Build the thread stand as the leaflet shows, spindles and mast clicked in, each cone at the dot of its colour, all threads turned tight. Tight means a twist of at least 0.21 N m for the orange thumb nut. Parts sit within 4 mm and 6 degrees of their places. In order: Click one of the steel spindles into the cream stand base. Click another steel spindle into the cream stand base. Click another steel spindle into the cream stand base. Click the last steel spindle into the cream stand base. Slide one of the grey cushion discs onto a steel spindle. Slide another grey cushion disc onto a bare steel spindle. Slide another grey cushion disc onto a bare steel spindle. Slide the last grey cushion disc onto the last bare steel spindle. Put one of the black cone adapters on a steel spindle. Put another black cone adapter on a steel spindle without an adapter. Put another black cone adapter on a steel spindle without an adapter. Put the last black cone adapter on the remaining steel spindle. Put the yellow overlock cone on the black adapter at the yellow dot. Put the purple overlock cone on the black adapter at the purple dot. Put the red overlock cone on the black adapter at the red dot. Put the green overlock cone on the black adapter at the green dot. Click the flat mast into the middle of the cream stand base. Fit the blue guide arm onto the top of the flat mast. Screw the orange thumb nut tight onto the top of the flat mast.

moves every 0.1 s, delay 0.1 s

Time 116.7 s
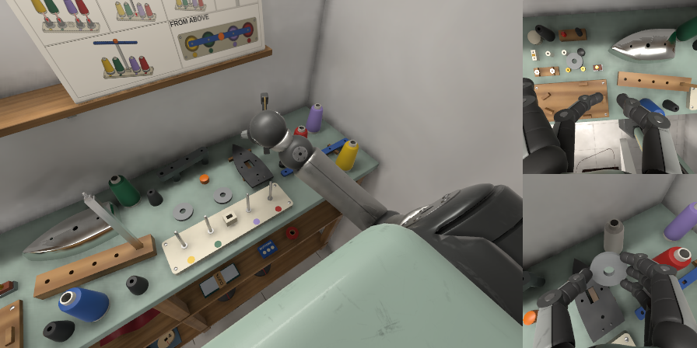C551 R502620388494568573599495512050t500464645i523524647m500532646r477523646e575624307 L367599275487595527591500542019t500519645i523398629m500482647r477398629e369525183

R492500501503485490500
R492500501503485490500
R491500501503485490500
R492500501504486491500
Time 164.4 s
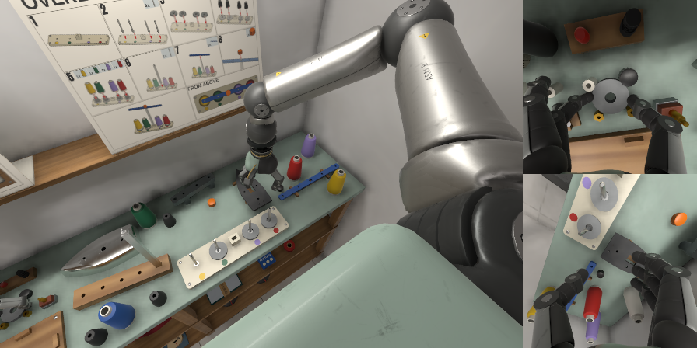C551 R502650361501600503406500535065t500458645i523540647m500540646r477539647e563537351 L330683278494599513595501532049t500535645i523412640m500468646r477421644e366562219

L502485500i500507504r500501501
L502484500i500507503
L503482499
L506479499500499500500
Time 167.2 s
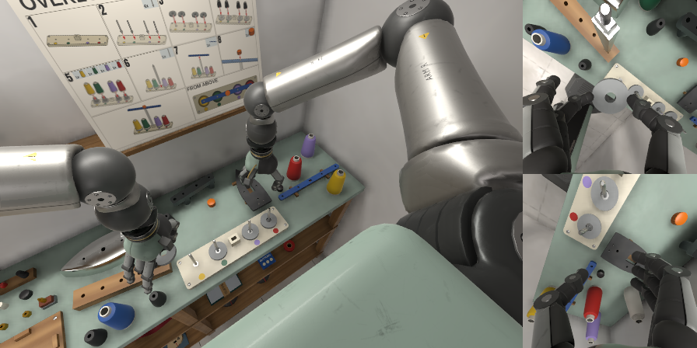C551 R501650361501600503406500535065t500458645i523540647m500540646r477539647e563537351 L446637302489599506540499592049t500535645i523422645m500468646r477422645e394530266

L518539513500495502500
L508535506500497501500
L503522502
L501510499
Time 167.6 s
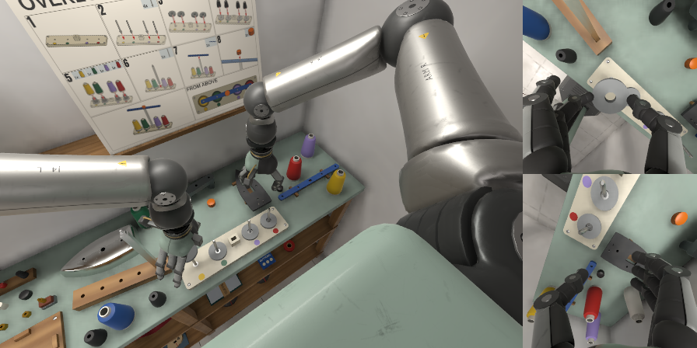C551 R501650361501600503406500535065t500458645i523540647m500540646r477539647e563537351 L453653308486599503534502594049t500535645i523422645m500468646r477422645e407540277

hold
L500500498
hold
hold
hold
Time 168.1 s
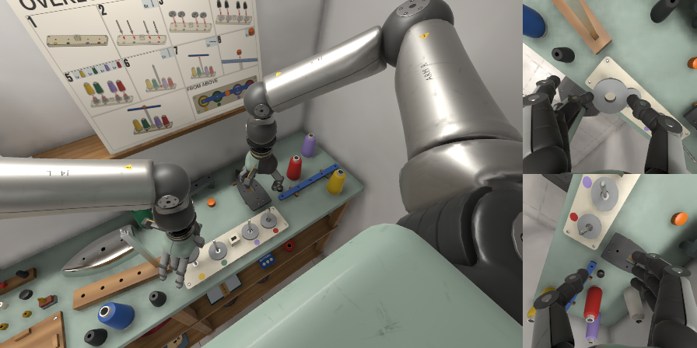C551 R501650361501600503406500535065t500458645i523540647m500540646r477539647e563537351 L453655308486599504534501594049t500535645i523422645m500468646r477422645e408543278

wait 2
L498499498
hold
L499499498
hold
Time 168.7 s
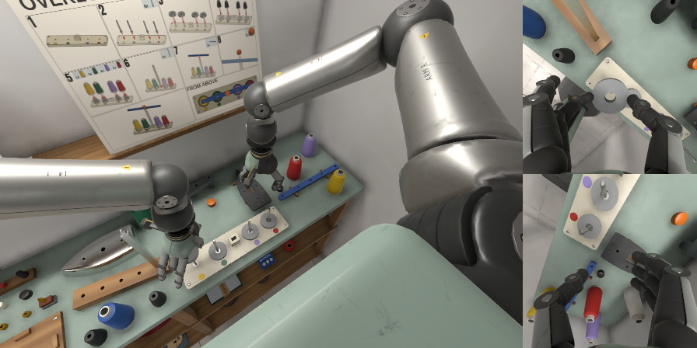C551 R501650361501600503406500535065t500458645i523540647m500540646r477539647e563537351 L452655308486599504534501594049t500535645i523422645m500468646r477422645e407543278

hold
L500505499501500500500
L500511500502500500500
L499517499
L499520499
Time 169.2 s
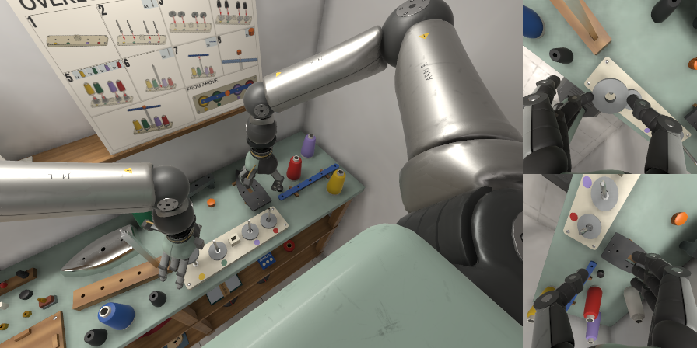C551 R501650361501600503406500535065t500458645i523540647m500540646r477539647e563537351 L452657308486599505534500594049t500535645i523422645m500468646r477422645e407544278

L500523499
L500523499
L501523498
L500523498
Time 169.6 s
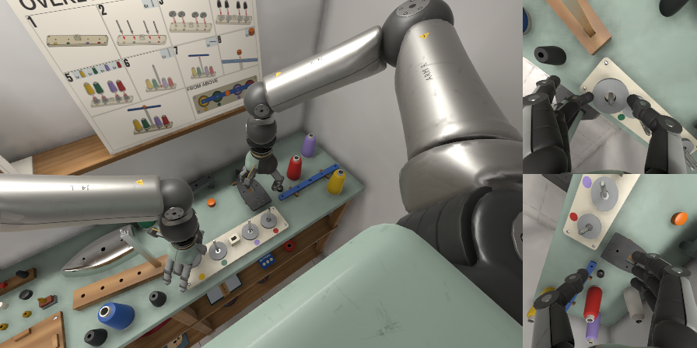C551 R501650361501600503406500535065t500458645i523540647m500540646r477539647e563537351 L452667308486599505534500594049t500535645i523422645m500468646r477422645e409551279

L499520498
L500516499
L500512499
L500509498
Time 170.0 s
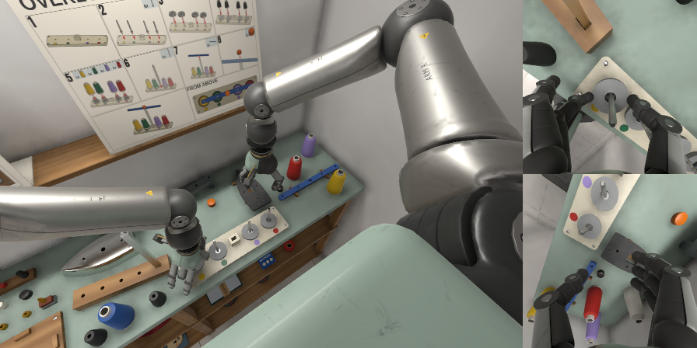C551 R501650361501600503406500535065t500458645i523540647m500540646r477539647e563537351 L452676308486599505534500594049t500535645i523422645m500468646r477422645e410558280

L500505499
L500503499e502500501
hold
hold
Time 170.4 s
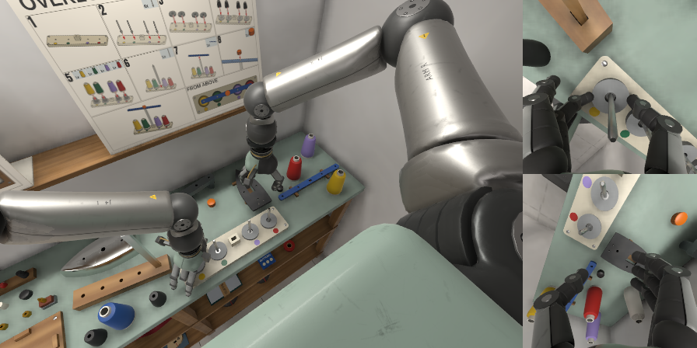C551 R501650361501600503406500535065t500458645i523540647m500540646r477539647e563537351 L452679308486599505534500594049t500535645i523422645m500468646r477422645e411560280

hold
hold
hold
Lt500494499m500508499
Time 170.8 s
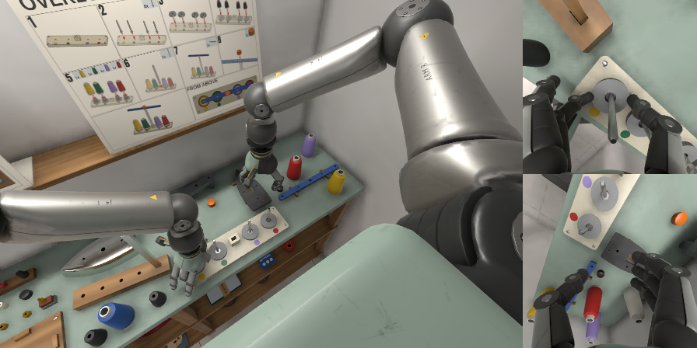C551 R501650361501600503406500535065t500458645i523540647m500540646r477539647e563537351 L452679308486599505534500594049t500535645i523422645m500468646r477422645e411560280

L500498498t500499500m500501500
Lt500501500m500499500
hold
Lt500501500m500499500
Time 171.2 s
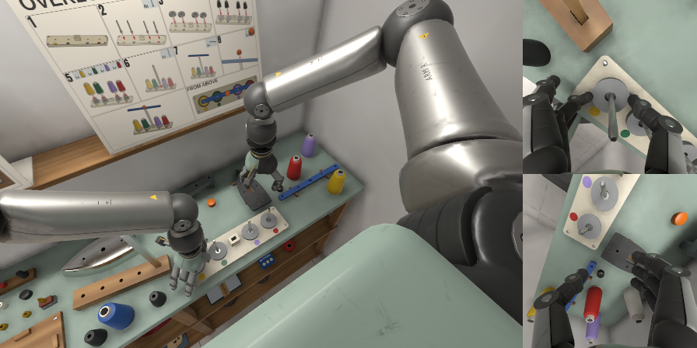C551 R501650361501600503406500535065t500458645i523540647m500540646r477539647e563537351 L453679308486599505534500594051t500536645i523422645m500467647r477422645e411559280

Lt500501500i500498499m500498500r500498499
Lt500505500i500495498m500494500r500496498
L499498499t500507500i500486493m500494500r500486492
L500489499t500505500i500484491m500495500r500484490
L500478499t500502500i500484490r500484489
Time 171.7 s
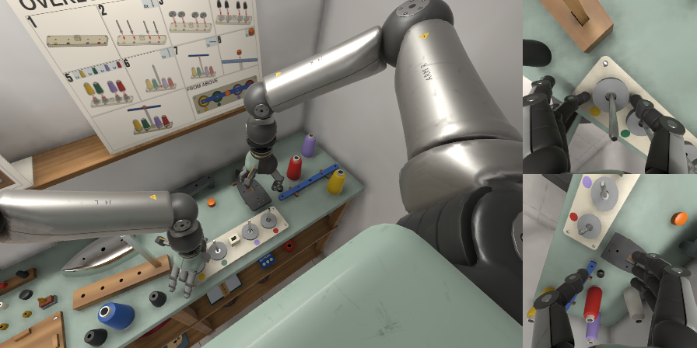C551 R501650361501600503406500535065t500458645i523540647m500540646r477539647e563537351 L452678308486599505534500594061t500541645i523413641m500462647r477414641e411559280

L500469498502503501500i500489491r500488491
L501463497503506504500i500493494r500492494
L503461491504509507500i500497497r500495496
L504461484504512508500i500498498
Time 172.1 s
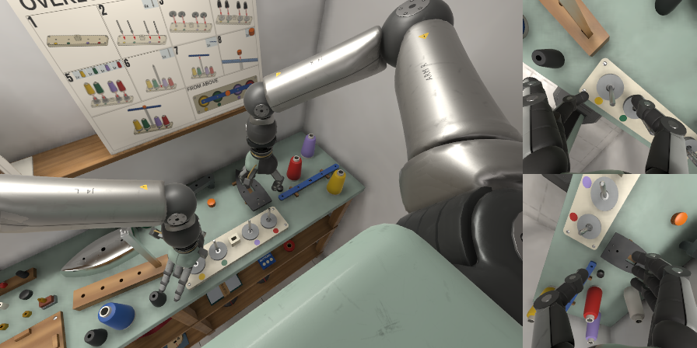C551 R501650361501600503406500535065t500458645i523540647m500540646r477539647e563537351 L453664307483598509539498592064t500542645i523402633m500460647r477399630e410551280

L502469472503514507500
L500478463501513506500i500495496e505479500
L498485462500511504500
L498489468500508502500
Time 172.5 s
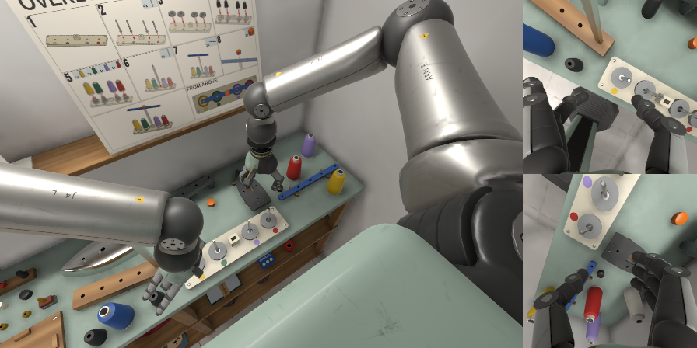C551 R501650361501600503406500535065t500458645i523540647m500540646r477539647e563537351 L453651293476596518558500581064t500542645i523400632m500460647r477398629e413538280

L499494481500504501500e503492500
L500497491500502501500i500498498e505491501
Le504494501
hold
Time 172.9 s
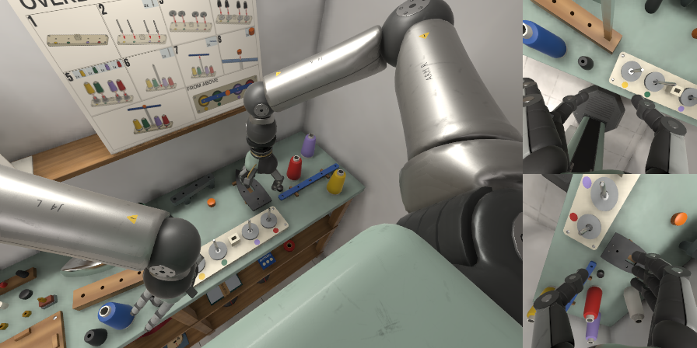C551 R501650361501600503406500535065t500458645i523540647m500540646r477539647e563537351 L453650289476595519562500578064t500542645i523399631m500460647r477398629e415535281

Li500498498
Li500497497
hold
L500499498
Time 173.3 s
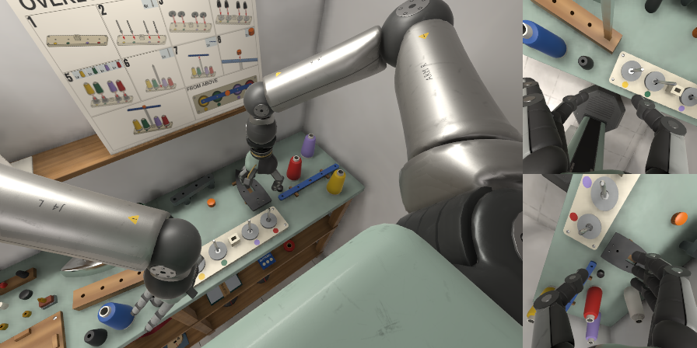C551 R501650361501600503406500535065t500458645i523540647m500540646r477539647e563537351 L453650288476595519562500579064t500542645i523399631m500460647r477398629e415535281

hold
hold
hold
Lt500505502i500501501m500495501r500504503
Lt500512503i500510507m500487502r500513509
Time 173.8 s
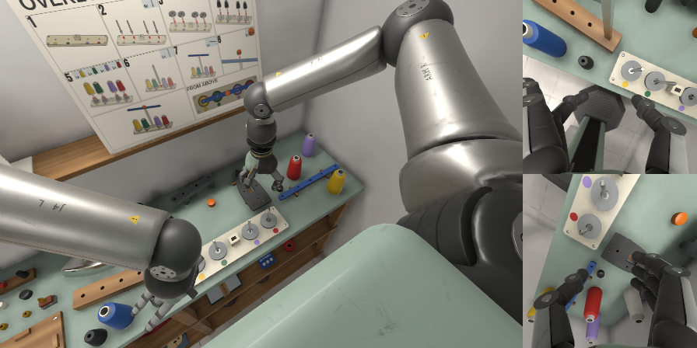C551 R501650361501600503406500535065t500458645i523540647m500540646r477539647e563537351 L453650288476595519562500579064t500542645i523399631m500460647r477398629e415535281

Lt500526502i500520513m500475502r500521514
Lt500529499i500519512m500475500r500523514
Li500517508r500517509
Lm500489497
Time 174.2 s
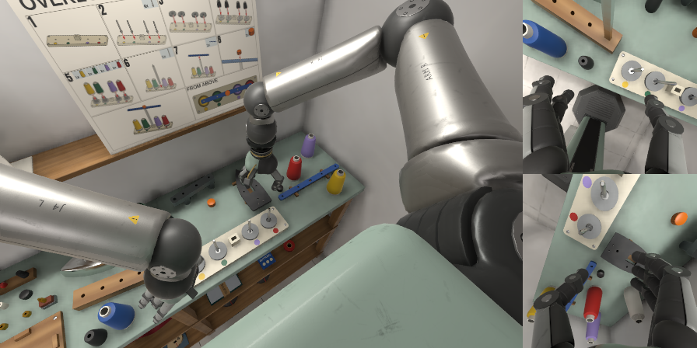C551 R501650361501600503406500535065t500458645i523540647m500540646r477539647e563537351 L453650288476595519562500579121t500571647i523420645m500433648r477422645e415535281

Lt500505498i500506502
Lt500502499
L498499498t500500499i500503500m500501500r500502500
L491499496500497500500t500496499i500506500m500506500r500506500
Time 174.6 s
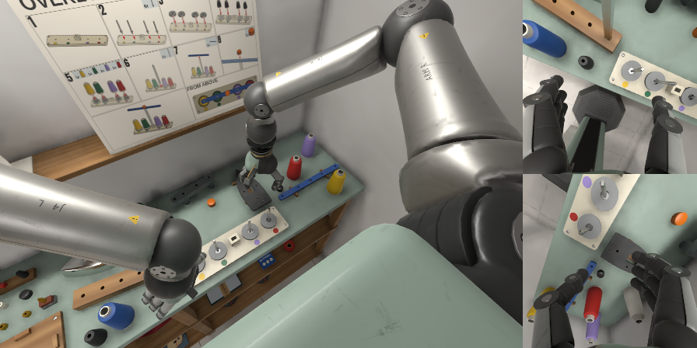C551 R501650361501600503406500535065t500458645i523540647m500540646r477539647e563537351 L453650288476595519562500579126t500575645i523426646m500427646r477426646e415535281

L482499494500494500500t500492499i500509500m500509500r500508500
L477498494500492499500t500490500i500510500m500510500r500510500
L476496495500491499500t500490500i500510500m500510500r500510500
L476495495500490500500t500491500i500510500m500510500r500510500
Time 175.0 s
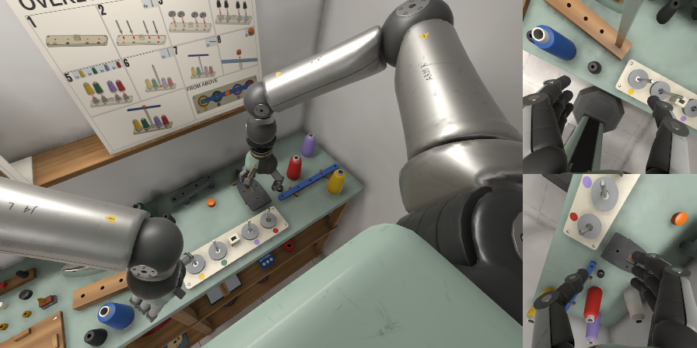C551 R501650361501600503406500535065t500458645i523540647m500540646r477539647e563537351 L445649287475595516554500584110t500566645i523437647m500438647r477437647e409534277

L476495494499489500500t500493500i500510500m500511500r500511500
L476495494499488500500t500494500i500511500m500511500r500511500
L476495494500488500500t500494500i500511500m500512500r500511500
L476495494500488500500t500493499i500512500m500512500r500511500
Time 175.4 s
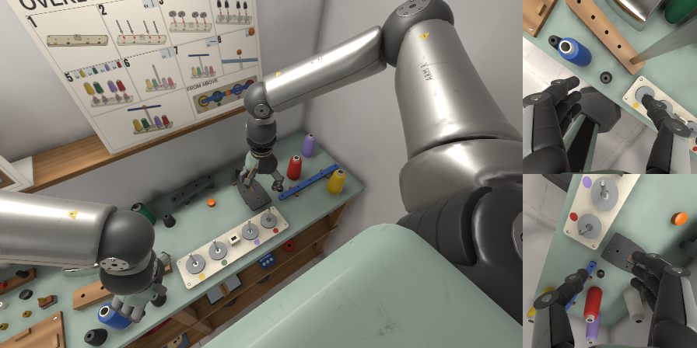C551 R501650361501600503406500535065t500458645i523540647m500540646r477539647e563537351 L435647285473596511539501592089t500558646i523450647m500451647r477450647e400532271

L475496493500487499500t500492499i500512500m500512500r500512500
L475497492500486499500t500491500i500512500m500511500r500512500e482495482
L476498490500486500500t500490500i500505500m500505500r500510500
L477498490500486500500t500489500i500505500m500505500r500505500
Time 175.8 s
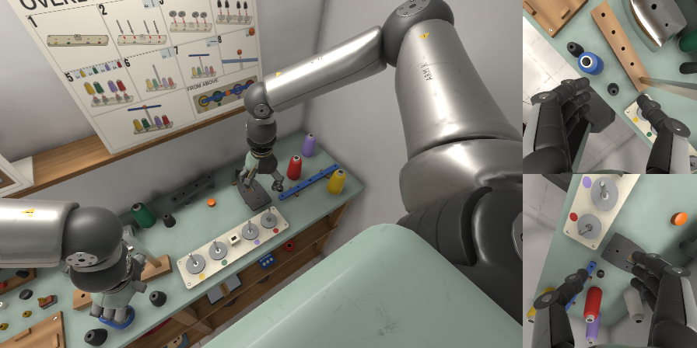C551 R502650361501600503406500535065t500458645i523540647m500540646r477539647e563537351 L424646282472596505520501598067t500549645i523464647m500465647r477463647e392530264

L477499489500486500500t500490500i500504500r500503500
L477501488500486500500t500490500r500502500
L478503488500486499500t500499500i500502500m500502500r500503500
L479504487500487499500t500496499i500504499m500503499r500504499
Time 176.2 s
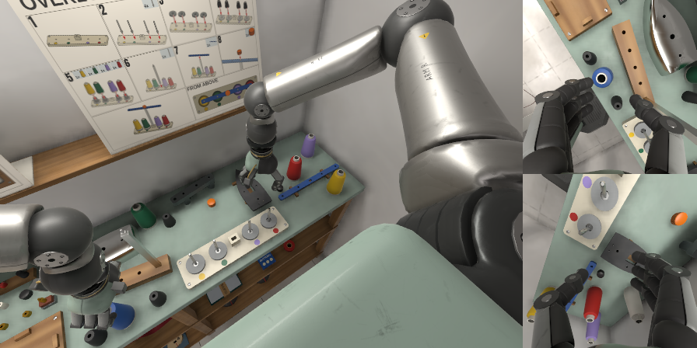C551 R501650361501600503406500535065t500458645i523540647m500540646r477539647e563537351 L413647277472596499497501600052t500538645i523468647m500468647r477468647e383530254

L480505486500487500500t500498500i500501500m500500499r500500499
L481507486500487500500m500501500r500500499
L481509486500486500500t500495499i500501500m500501500r500501500
L482511485500487500500t500497500i500499500m500499501r500499501
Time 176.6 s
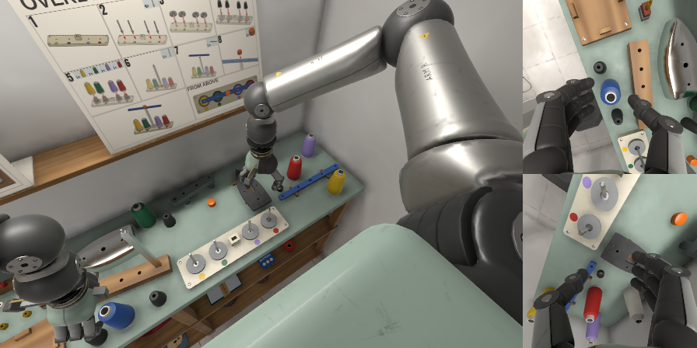C551 R501650361501600503406500535065t500458645i523540647m500540646r477539647e563537351 L406649272474596494480501598049t500536645i523469647m500469646r477469646e378532248

L484512485501488500500
L486515486501488500500
L489517487500489500500e489520486
L491519489500490500500e490523487
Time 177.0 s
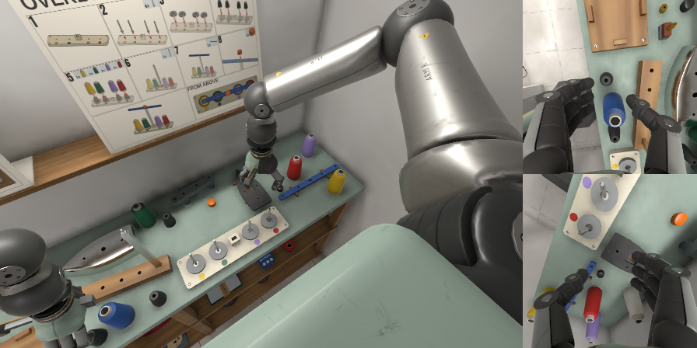C551 R502650361501600503406500535065t500458645i523540647m500540646r477539647e563537351 L399655266475596490462500592048t500534645i523468646m500468647r477468647e374536241

L493521490500490500500
L495522493500491500500e495520494
L497521495501492500500e495525492
L499515496501495500500
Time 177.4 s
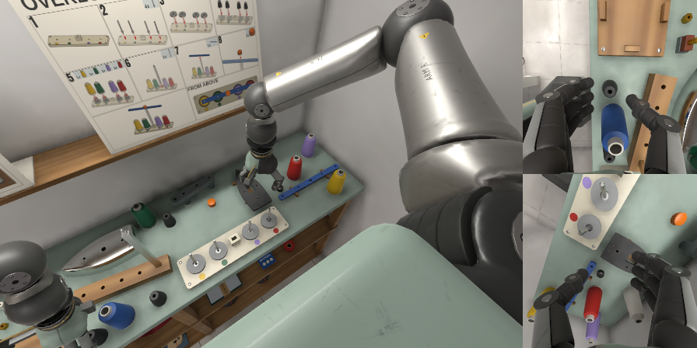C551 R501650361501600503406500535065t500458645i523540647m500540646r477539647e563538351 L396665263478596486449501586048t500534645i523468646m500468647r477468647e370546237

L500508498500498500500
L501502499500499500500
hold
hold
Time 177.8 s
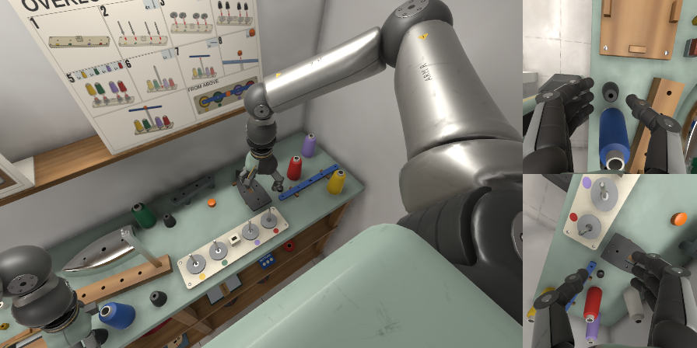C551 R502650361501600503406500535065t500458645i523540647m500540646r477539647e563538351 L396669262478597485446500584048t500534645i523468646m500468647r477468647e370551236

L500499499
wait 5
L501499500
hold
hold
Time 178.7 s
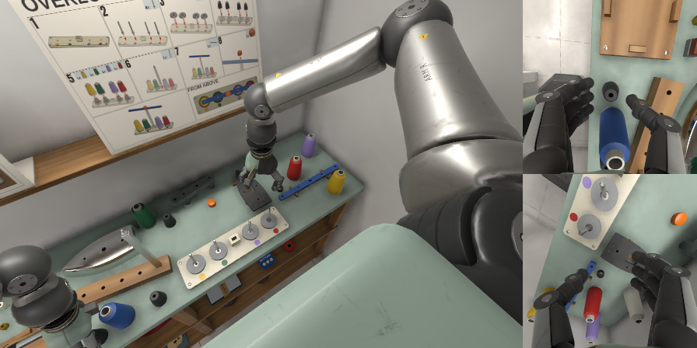C551 R502650361501600503406500535065t500458645i523540647m500540646r477539647e563538351 L396669263478597486446500584048t500534645i523468646m500468647r477468647e370551236

hold
L501507500
L502515501t500498500i500502500m500502500r500502500
L502517500t500495500i500505500m500506500r500506500e501517502
L501516500t500492500i500508500m500509500r500509500e499519497
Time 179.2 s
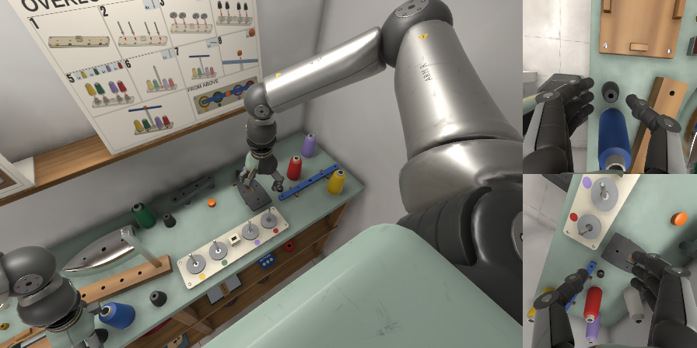C551 R502650361501600503406500535065t500458645i523540647m500540646r477539647e563538351 L396672263478596485446500584047t500533645i523469646m500468647r477468647e370554238

L500514500t500489500i500510500m500511500r500511500e500518497
L500511499t500489500i500510500m500506500r500506500e501511500
L501507499t500495500i500505500m500506500r500506500
Lt500499500i500499500m500502500r500501500
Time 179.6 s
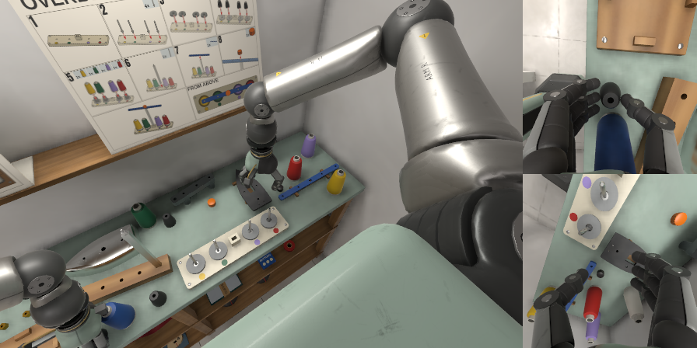C551 R502650361501600503406500535065t500458645i523540647m500540646r477539647e563537351 L396678263478596485446500584028t500524645i523479647m500478647r477479647e371560237

Lt500497498i500500499m500505498r500502499
Lt500493498i500502499m500507498r500503499
Lt500490497i500504499m500507498r500504499
Lt500491497r500503499
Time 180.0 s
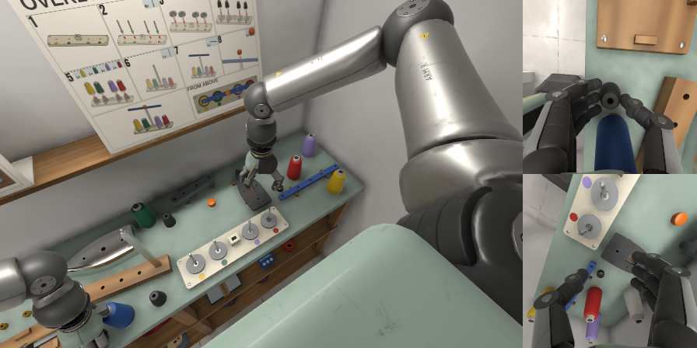C551 R501650361501600503406500535065t500458645i523540647m500540646r477539647e563537351 L396678263478596486446500584027t500523645i523480646m500478647r477481646e371560237

Lt500491497i500503499m500508498r500503499
Lm500510498
Lt500492498
Li500501500
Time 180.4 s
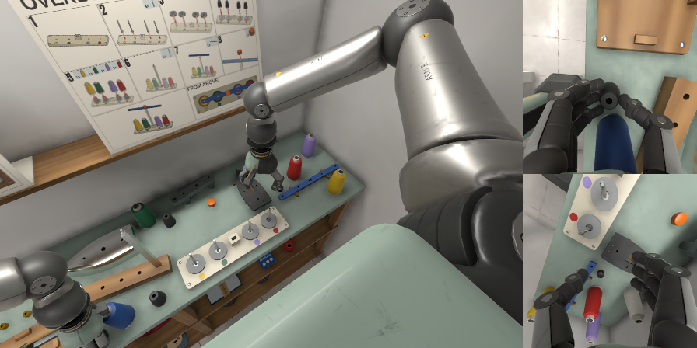C551 R502650361501600503406500535065t500458645i523540647m500540646r477539647e563537351 L396678263478597485446500584026t500521644i523484645m500477647r477485645e371560237

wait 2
L500492499
L500481499500502500500
L500467500500505499500m500512496r500501500
L501455501500509499500
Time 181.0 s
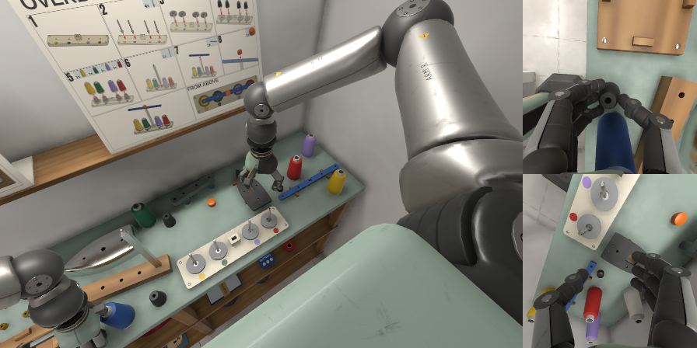C551 R502650361501600503406500535065t500458645i523540647m500540646r477539647e563537351 L397675263478597486447500585026t500521644i523485645m500477648r477485645e370558236

L502447502499512498500e496464490
L502445504498514497500e498462490
L503445508498515496500e503455494
L506447512498516495500e505457494
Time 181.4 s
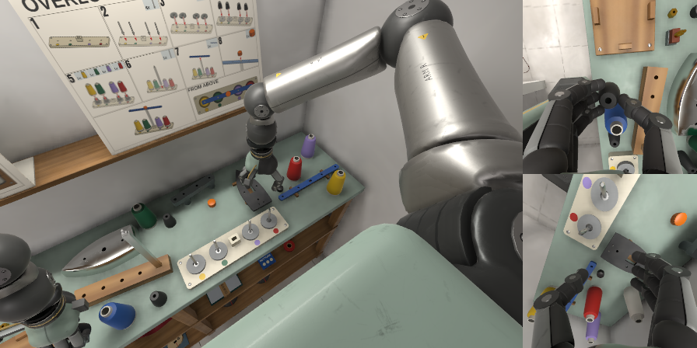C551 R501650361501600503406500535065t500458645i523540647m500540646r477539647e563538351 L397653265479597489462503592026t500521644i523485645m500477647r477486645e368544231

L511449517498517494500e509457499
L517454520499518494500e514461506
L524461526500519495500e517467515
L532471529500518496500
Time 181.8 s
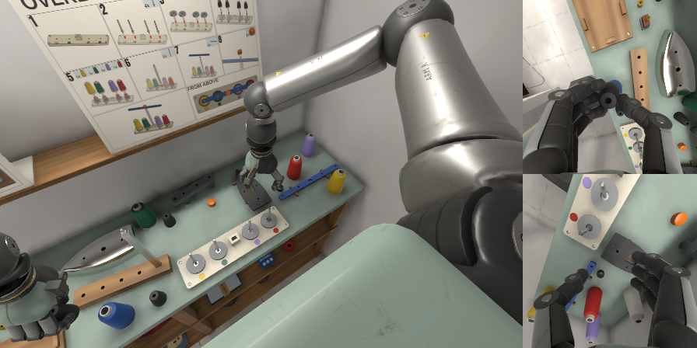C551 R502650361501600503406500535065t500458645i523540647m500540646r477539647e563537351 L402631272484598492487506599026t500521644i523485645m500477647r477486645e372525230

L538481530500518497500
L542489530501519497500
L544497528503519498500
L544503525503518500500e525498538
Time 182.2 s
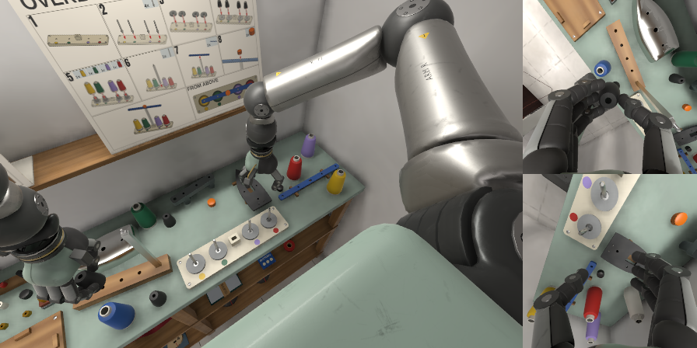C551 R501650361501600503406500535065t500458645i523540647m500540646r477539647e563537351 L417622285487599496515506599026t500521644i523485645m500477647r477486645e380518242

L545508525504519501500e532500542
L545511526504519502500
L545514526504518503500
L544518526504518504500
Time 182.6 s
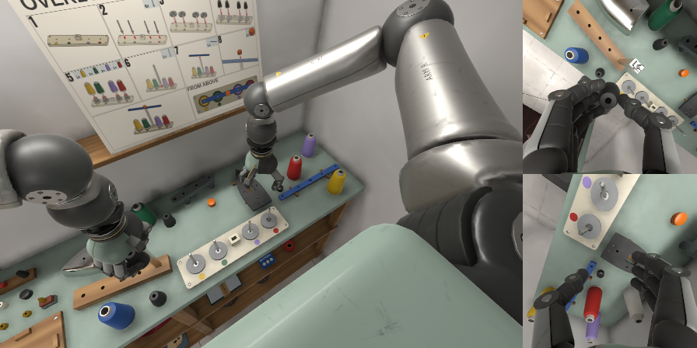C551 R501650361501600503406500535065t500458645i523540647m500540646r477539647e563537351 L436626297486599504542502591026t500521644i523485645m500477647r477486645e393518259

L543521526504517504500
L541524526504516504500
L539527525503516503500
L536529524502514503500
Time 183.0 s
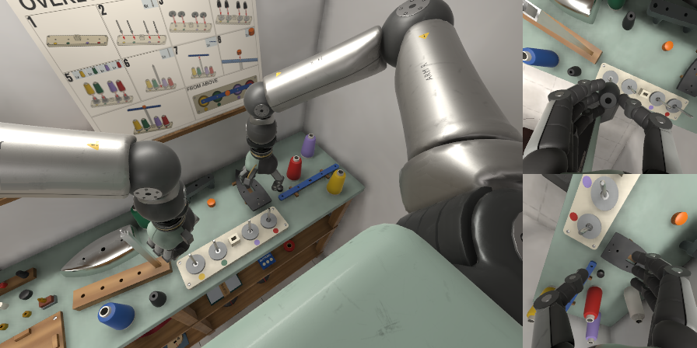C551 R501650361501600503406500535065t500458645i523540647m500540646r477539647e563537351 L457637310482597514566501575026t500521644i523485645m500477647r477486645e416527279

L529529519502511502500
L521526514502509501500
L510517507501505500500
L503509501
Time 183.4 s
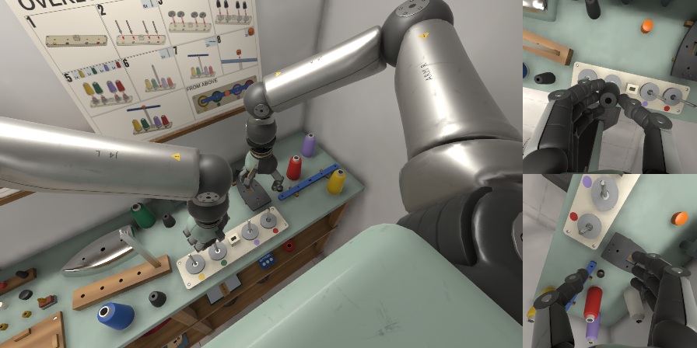C551 R501650361500600503406500535065t500458645i523540647m500540646r477539647e562537351 L468647318481597518576503565026t500521644i523485645m500477647r477486645e426534284

L499503499501501500500
hold
L500499498
hold
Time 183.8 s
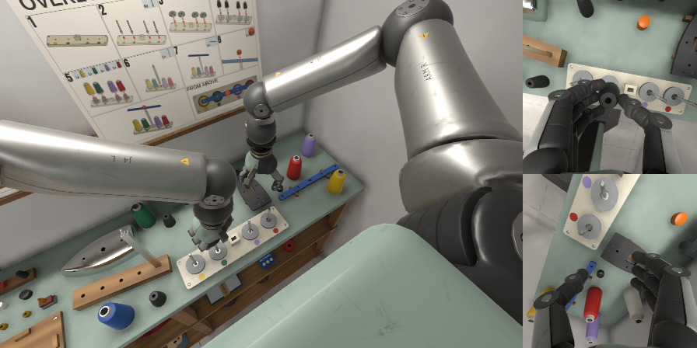C551 R501650361501600503406500535065t500458645i523540647m500540646r477539647e563537351 L469650319482596519578502563026t500521644i523485645m500477647r477486645e427536285

hold
hold
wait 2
L499499498
hold
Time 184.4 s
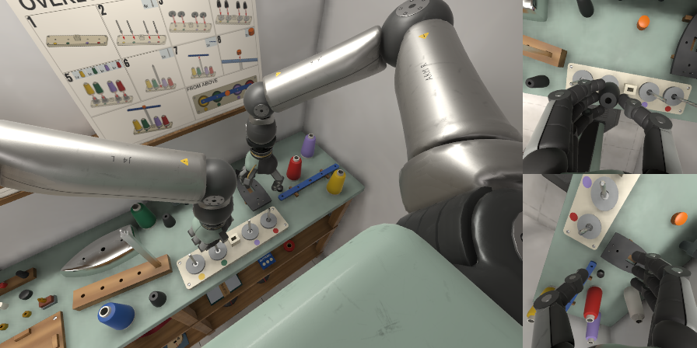C551 R501650361501600503406500535065t500458645i523540647m500540646r477539647e562537351 L469650319482596519578502563026t500521644i523485645m500477647r477486645e427536285

hold
L500499498
hold
Lt500493498i500501500m500513496
L499502498
L499506498499500502500
L499509498e505512503
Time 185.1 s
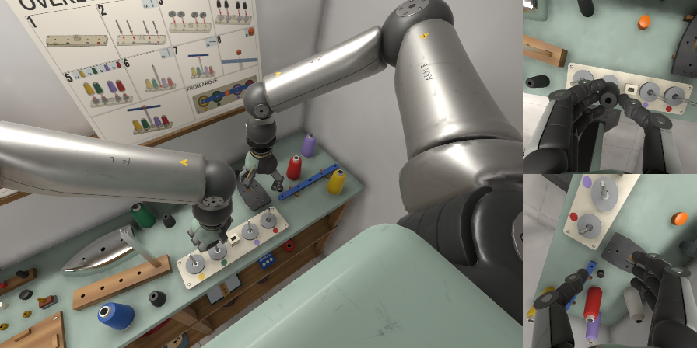C551 R501650361501600503406500535065t500458645i523540647m500540646r477539647e562537351 L469651318481596519578503563026t500521645i523485645m500477647r477486645e427536285

L500510498499500501500e500514502
L499512499e495519501
L500514499e498522502
L500516498
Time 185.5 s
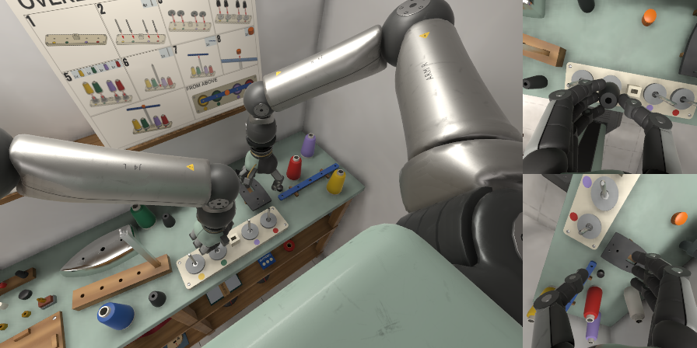C551 R501650361501600503406500535065t500458645i523540647m500540646r477539647e562537351 L469656318480596518578505563026t500521645i523485645m500477647r477486645e427541286

L500518498
L500519498
Re499500500 L500519499e497524499
L500518498e494527498
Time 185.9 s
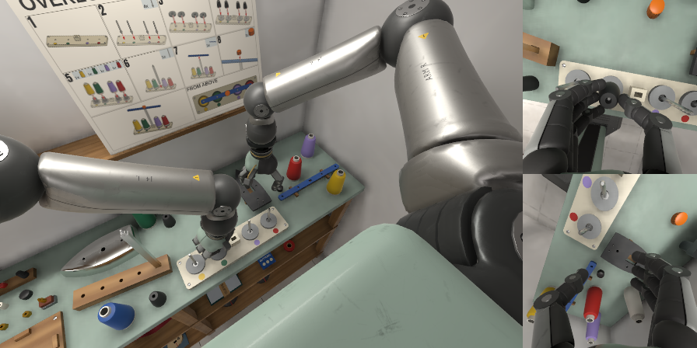C551 R501650361500600503406500535065t500458645i523540647m500540646r477539647e562537351 L469664318480596518578505563026t500521645i523485645m500477647r477486645e428549287

L499515498e498517499
L499511499e502510500
L500509498e500513499
L500506498e497512498
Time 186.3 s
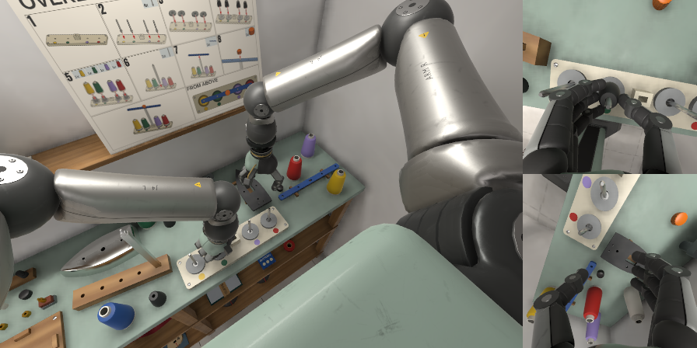C551 R501650361501600503406500535065t500458645i523540647m500540646r477539647e562537351 L469671318480596518578505563026t500521645i523485645m500477647r477486645e427558286

Le499506499
hold
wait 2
Lt500496499m500507498
L500498498t500501500m500501500
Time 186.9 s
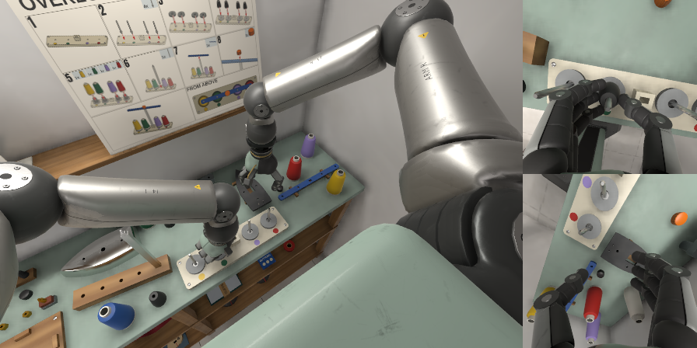C551 R501650361501600503406500535065t500458645i523540647m500540646r477539647e562537351 L469672318480596518578505563026t500521645i523485645m500477647r477486645e427560286

Li500499500m500499500r500499500
hold
Lt500501500i500498500m500499500r500498500
L500498499t500499500i500499500m500501500r500499500
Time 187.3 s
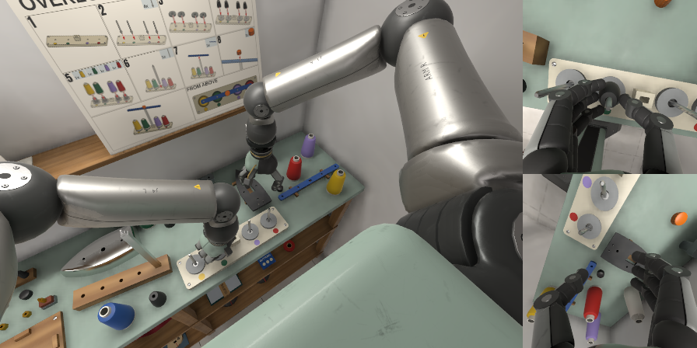C551 R501650361501600503406500535065t500458645i523540647m500540646r477539647e562537351 L469672318480596518578505563029t500523645i523485645m500476648r477485645e427559286

L500489499t500503500i500496500m500497500r500496500
L499479499t500507500i500491501m500494500r500490501
L497471497t500510500i500487501m500491499r500486501
L494467493500499500500t500509500i500488501r500487501
